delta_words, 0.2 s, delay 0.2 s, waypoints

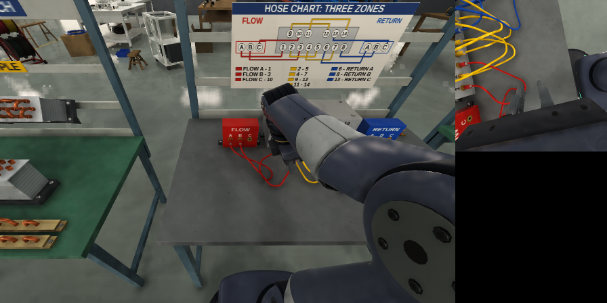R 191 409 368, 34 94 2, 8 0 -100, 29. Base. Head 0 44. Camera 585, 0 69 72, 100 0 0

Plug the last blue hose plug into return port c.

R right 0 tipaway 0 B500459500 E499500
